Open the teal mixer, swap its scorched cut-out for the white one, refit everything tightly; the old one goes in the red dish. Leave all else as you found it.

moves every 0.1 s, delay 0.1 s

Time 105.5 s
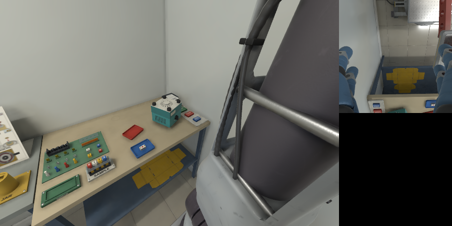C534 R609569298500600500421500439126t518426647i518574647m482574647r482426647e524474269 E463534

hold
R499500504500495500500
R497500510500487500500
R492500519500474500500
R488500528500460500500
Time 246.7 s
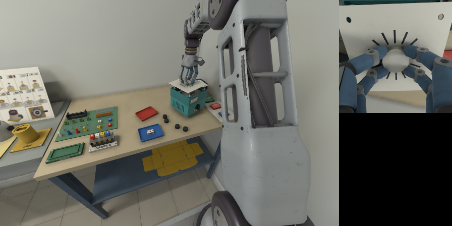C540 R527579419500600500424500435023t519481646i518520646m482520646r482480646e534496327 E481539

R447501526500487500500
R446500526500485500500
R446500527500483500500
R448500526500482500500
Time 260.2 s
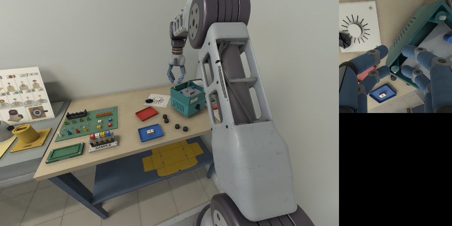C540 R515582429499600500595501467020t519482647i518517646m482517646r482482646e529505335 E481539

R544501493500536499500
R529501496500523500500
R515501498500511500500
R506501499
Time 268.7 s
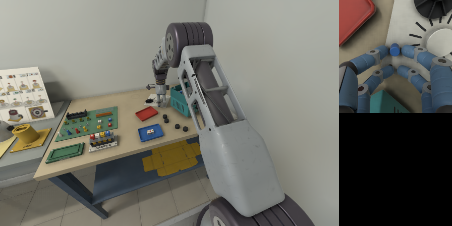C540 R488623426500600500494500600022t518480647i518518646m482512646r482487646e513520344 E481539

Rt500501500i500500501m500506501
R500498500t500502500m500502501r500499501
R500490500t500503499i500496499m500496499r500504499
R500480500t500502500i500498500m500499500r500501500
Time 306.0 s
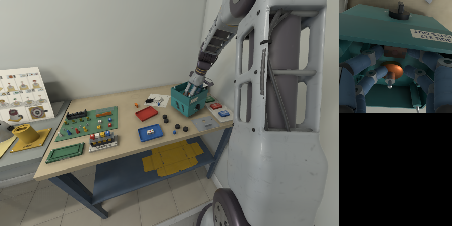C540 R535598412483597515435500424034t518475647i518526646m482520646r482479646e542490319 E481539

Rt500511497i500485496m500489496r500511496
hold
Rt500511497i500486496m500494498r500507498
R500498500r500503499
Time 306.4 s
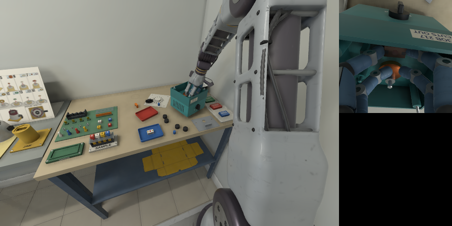C540 R535598412483597515435500424029t518477646i518523646m482511643r482488643e542490319 E481539

R500494500t500510497
R500485499
R500476499
R500467500
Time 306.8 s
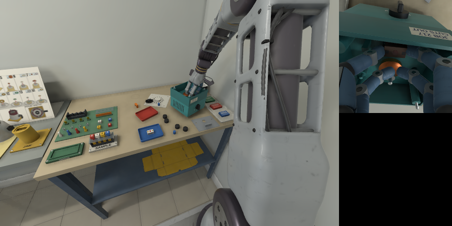C540 R535595412483597515435500424029t518478646i518523646m482509642r482491642e542490318 E481539

R500465501
R496473499
R488484498500501500500
R473494497500504500500
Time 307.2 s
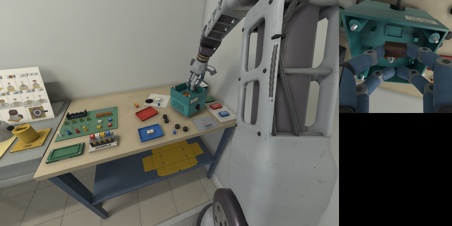C540 R534582411483597515435500424029t518478646i518523646m482509642r482491642e542486313 E481539

R458498496500507500500
R448500494500510500500
R445501493500511500500
R444503493500511500500
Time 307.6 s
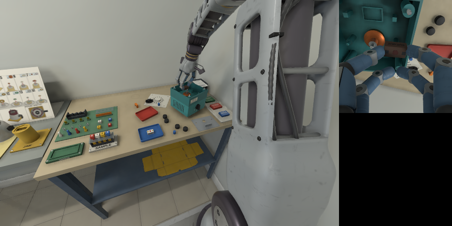C540 R518580410485597517428500430029t518478646i518523646m482509642r482491642e535485311 E481539

R444507494500511501500
R445519494500509501500
R448533494500506500500
R451541495500503500500
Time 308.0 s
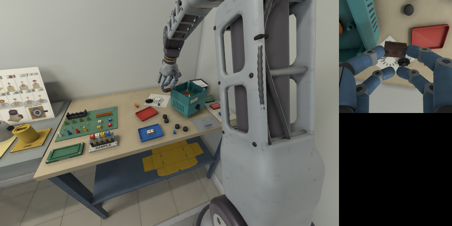C540 R494584407487597519418500442029t518478646i518523646m482509642r482491642e525486311 E481539

R454544495
R457546495500501501500
R462544495
R474534497
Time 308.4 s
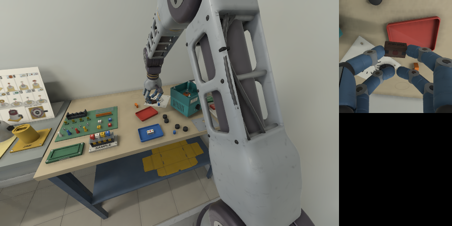C540 R473603405488597519416500445029t518478646i518523646m482509642r482491642e514493318 E481539

R486522499
R495510500
hold
hold
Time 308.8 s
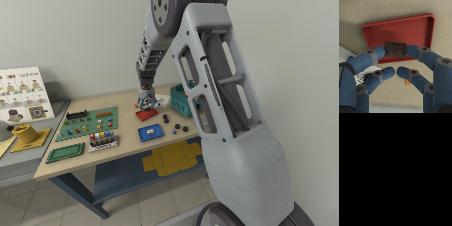C540 R466614404488597519416500445029t518478646i518523646m482509642r482491642e508498322 E481539

hold
hold
hold
R499506497
R497513494499499501500
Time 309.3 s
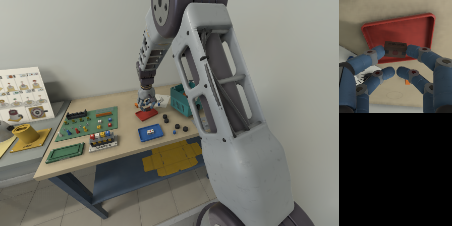C540 R466614404487597519416500445029t518478646i518523646m482509642r482491642e508498322 E481539

R497516495
R499515497500500501500
R500511498
R500507500
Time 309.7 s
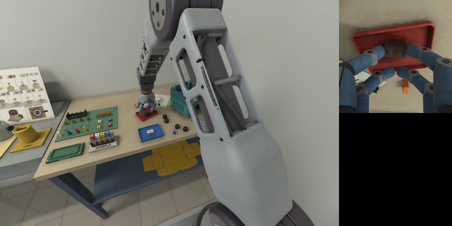C540 R465620402486597518417499445029t518478646i518523646m482509642r482491642e507500324 E481539

R500504500
hold
R500501500
hold
hold
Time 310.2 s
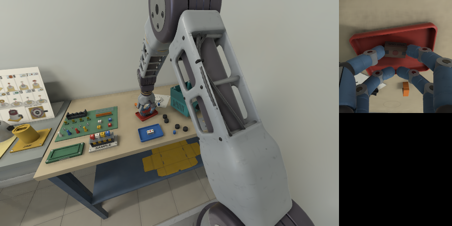C540 R465622402486597519417499445031t518476647i518524647m482509642r482491642e507501324 E481539

Rt500505499i500492498
Rt500499500i500499500
R500500500i500501500m500501500r500499500
hold
Rt500499500i500501500m500502500r500498500
Ri500501500m500502500r500498500
Rt500495500i500505500m500506501r500494501
Rt500493500i500507500m500515503r500485503
Rt500495500i500505500m500516503r500484503
Rt500499500i500502500m500513503r500487503
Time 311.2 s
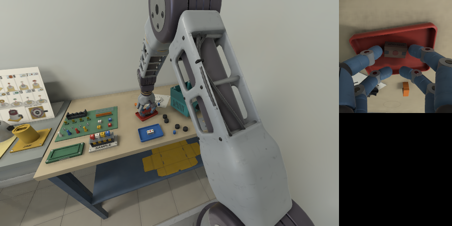C540 R465622402486597519417499445041t518471647i518529647m482516643r482484644e507501324 E481539

R500498500i500499500
R500490500t500497500i500503500m500507501r500493501
R500483500t500493500i500506500m500509500r500491500
R501483500t500493500i500507500m500509500r500491500
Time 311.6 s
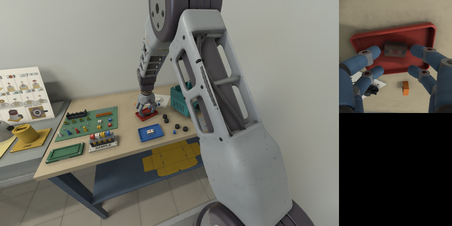C540 R465619402486597519417499445048t518468647i518532647m482530646r482470646e508499323 E481539

R501488497t500495500
R504494485
R508498471501500500500
R513500456502500501500
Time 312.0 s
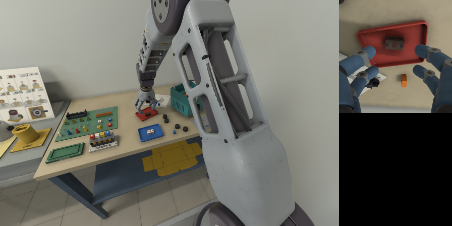C540 R466614400486597519417499445059t518462647i518537647m482537646r482463646e509496320 E481539

R516500446503500501500
R517500444503500501500
R516501448502500501500
R512501461
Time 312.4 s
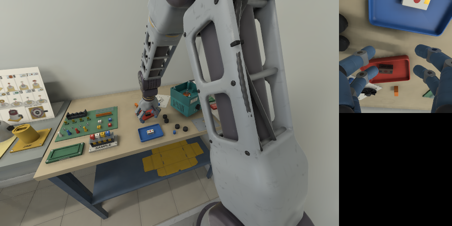C540 R472614379485596523417500445060t518462647i518538647m482538646r482462646e514486306 E481539

R507500475501500500500
R503500489
R501500497
hold
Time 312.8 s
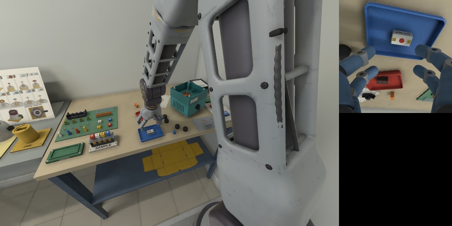C540 R475614367484595525416500445060t518462647i518538647m482538646r482462646e516482298 E481539

hold
R497505497500501500500t500502500i500498500m500499500r500502500
R495510493t500505500i500495500m500495500r500505500
R495513493499501500500t500509500i500491500m500492500r500508500
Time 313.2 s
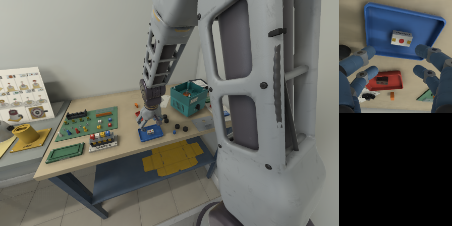C540 R475615366484596525416500445059t518462647i518538647m482538646r482462646e516482298 E481539

R497512496t500510500i500489500m500489500r500510500
R499510499500501500500t500511500i500489500m500488500r500512500
R500506500t500511500i500489500m500489500r500512500
Rt500504499i500495499m500496499r500504499
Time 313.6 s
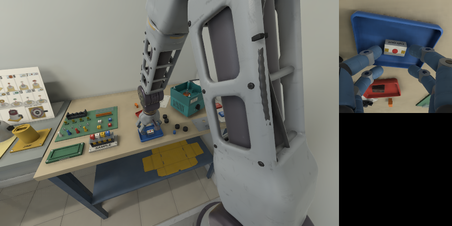C540 R473620364485596524416500447037t518474647i518527647m482527646r482473646e513484301 E481539

Rt500506498i500490497m500493498r500507498
Rt500509496i500486495m500490496r500510496
Rt500509497m500491497
Rt500510497i500485496m500493498r500507498
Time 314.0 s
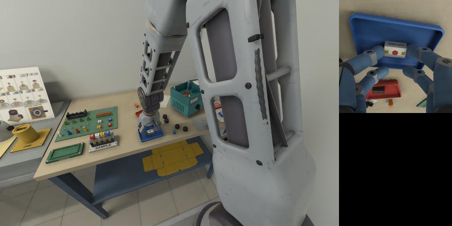C540 R473621364485596525415500447030t518477646i518523646m482517644r482483645e513484301 E481539

hold
hold
hold
hold
R500491500
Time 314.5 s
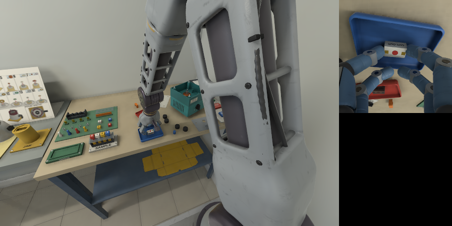C540 R473621364485596525415500447029t518477646i518523646m482511642r482490642e513484301 E481539

R500479500
R504462503500499500500
R509449508499498500500
R520444515499496500500
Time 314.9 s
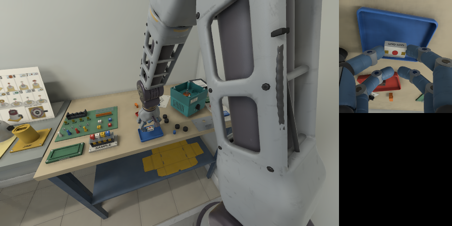C540 R474612365484596525416500446029t518477646i518523646m482510642r482490642e517481296 E481539

R529448524498494500500
R536451530497492500500
R539456532497490500500
R543468534498488499500
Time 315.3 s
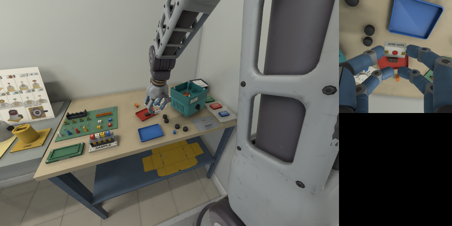C540 R486589374482596520420498439029t518477646i518523646m482510642r482490642e527476288 E481539

R546482537497488499500
R547493538497490499500
R546498538497492499500
R546500538498495499500
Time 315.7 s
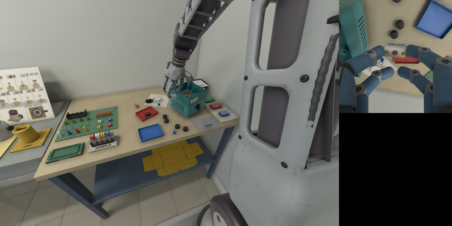C540 R505579389480597513432495427029t518477646i518523646m482510642r482490642e533478296 E481539

R546501537498498499500
R545500535498499499500
R541501533498500498500
R530500525498500499500
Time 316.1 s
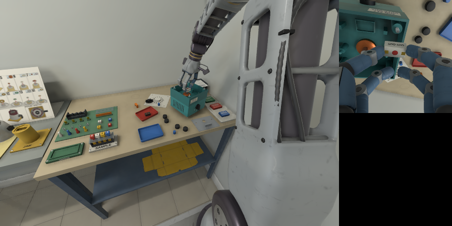C540 R525579405480598508436493424029t518477646i518523646m482510642r482490642e539485310 E481539

R518500515
R509500507
R503500502500501499500
hold
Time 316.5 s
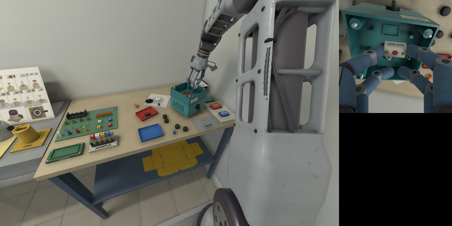C540 R535580412481598506436492424029t518477646i518523646m482510642r482490642e542489317 E481539

hold
R500510500502502500500
R500520500503504501500
R500526499
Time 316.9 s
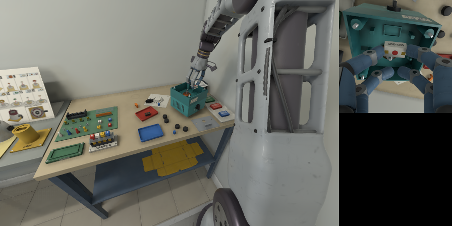C540 R535581412481598507434493425029t518477646i518523646m482510642r482490642e542489317 E481539

R500526500
R500523500
R500517500
R500512500
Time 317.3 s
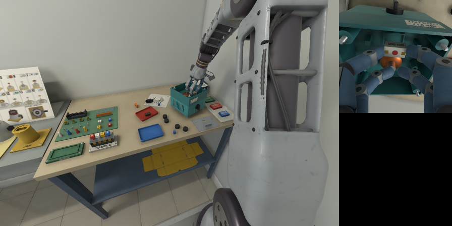C540 R535592412481598509432494427029t518477646i518523646m482510642r482490642e543491320 E481539

R500508500
R500505500
R500504500
R500503500
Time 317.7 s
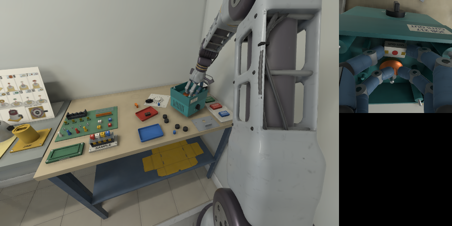C540 R535596412481598509432494427029t518477646i518523646m482510642r482490642e543492321 E481539

R500502500
R500501501
R500501502
hold
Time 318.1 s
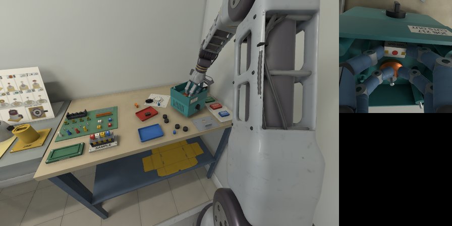C540 R535597412481598509432494427029t518477646i518523646m482510642r482490642e543492322 E481539

R500501501
R500501500503500501500
R501502498506500502500
R501501498505500502500
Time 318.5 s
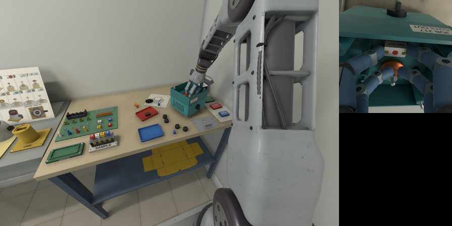C540 R535597413480597511433494426029t518477646i518523647m482510642r482490642e543492321 E481539

hold
hold
Rt500507498i500489497
Rt500503499i500496499
Rt500499500i500501500
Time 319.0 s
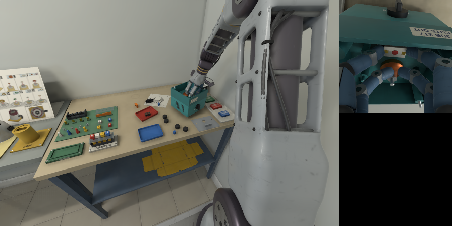C540 R535597412479597515433496426030t518477646i518523647m482510642r482490642e543491320 E481539

Rm500501500r500499500
Rt500499500m500502500r500498500
R500499500t500499500i500501500
R500497500t500497500i500503500m500504500r500496500
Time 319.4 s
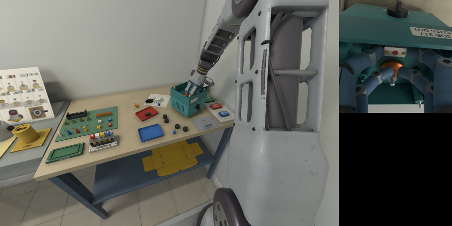C540 R535597412479597515433496426033t518475646i518525647m482512642r482489642e543491320 E481539

R500496500
R500497500m500505502r500495502
Rt500501500i500499500m500509503r500491503
Rt500501500i500499500m500509503r500491503
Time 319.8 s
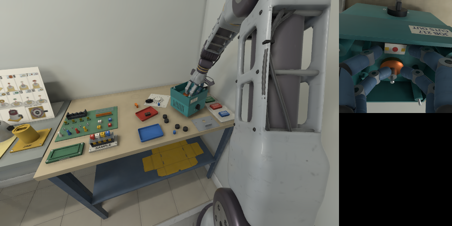C540 R535596412479597515433496426038t518473646i518527647m482516643r482484644e543490319 E481539

Rm500508502r500492502
R500498500t500501500i500499500m500504501r500496501
R500491500m500502501
R500481500
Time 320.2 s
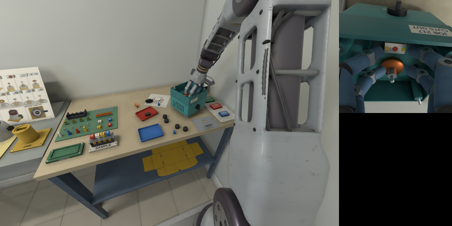C540 R535595412479597515433496426036t518474646i518526647m482525646r482475646e543490319 E481539

R500470500
R500466500
R499476500
R495489500500501500500
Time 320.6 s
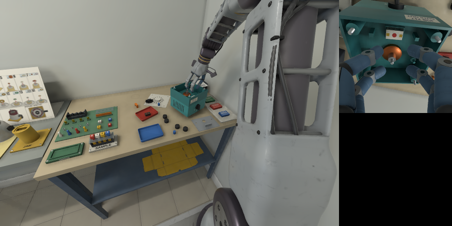C540 R535583412479597515433497426035t518475646i518526647m482525646r482475646e543487315 E481539

R483497502499504499500
R469499504498506498500
R455500506498508497500
R446500507497511496500
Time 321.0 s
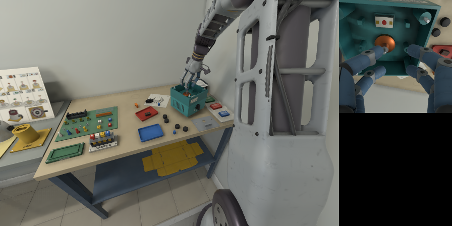C540 R526581413482597514428497431035t518475646i518526647m482525646r482475646e540487315 E481539

R442500508497511496500
R442501509497509497500
R442500508497506497500
R442500508497503497500
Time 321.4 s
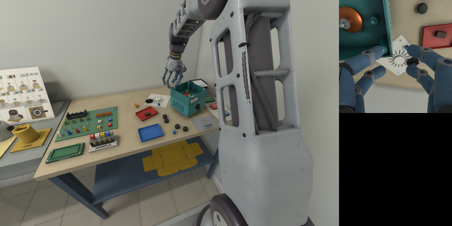C540 R501582417489599512418498442035t518475646i518526647m482525646r482475646e528491319 E481539

R442502508497502498500
R443506509496501498500
R444518509496500497500
R446532508497500497500
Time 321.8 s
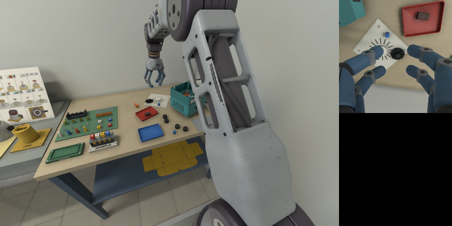C540 R476583420494600507417499444035t518475646i518526647m482525646r482475646e515500327 E481539

R449542507497500498500
R452545507498499498500
R454546507498499498500
R457543506498500498500
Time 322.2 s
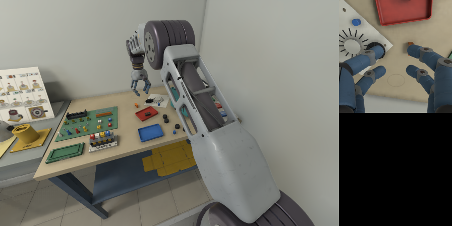C540 R454601423498600503417500444035t518475646i518526647m482525646r482475646e500518338 E481539

R469532505498500499500
R481519503
R491508502500500500500
hold
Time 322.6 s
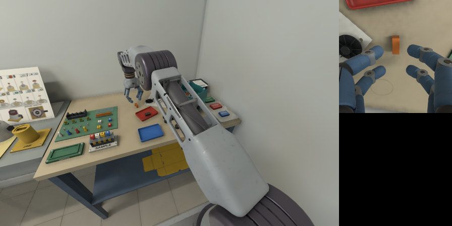C540 R443613425500600500417500444035t518475646i518526647m482525646r482475646e490536343 E481539

hold
R501499500
Rt500501500i500498500m500499500r500501501
R500505501500501500500t500505500i500495500m500495500r500504501
